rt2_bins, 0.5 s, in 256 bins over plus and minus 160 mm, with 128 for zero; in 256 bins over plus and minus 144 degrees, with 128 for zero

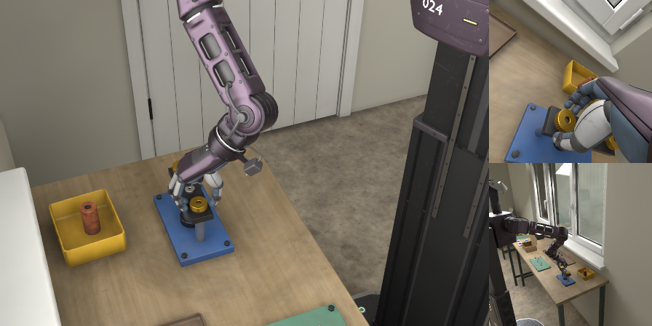R 405 -241 108, -1 0 -100, 78 -62 -1, 36, tips 13 15 104, 20 64 105, 4 63 104, -8 35 48, -18 35 44. Base. Camera 929 442 939, -51 -55 -65, -73 68 0

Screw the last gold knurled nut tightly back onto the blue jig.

0 128 128 128 128 128 178 134 128 129 128 128 128 128 128 128 128 128 127 130 128 128 129 128 128 128
